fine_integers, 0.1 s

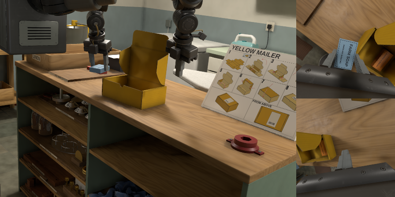R 541 -252 173, 22 25 -94, 18 -96 -22, 0. L 427 136 121, 22 14 -97, 54 -84 0, 54. Base. Camera -338 -1216 454, 59 76 -29, 80 -59 8
54094,-25228,17339,-28729,-2210,-3545,0,42749,13626,12050,-29214,-8495,-3803,5372,0,0,0

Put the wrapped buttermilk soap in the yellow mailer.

54102,-25201,17324,-28730,-2214,-3545,0,44195,7919,11973,-30313,-4902,-3952,5122,0,0,-1
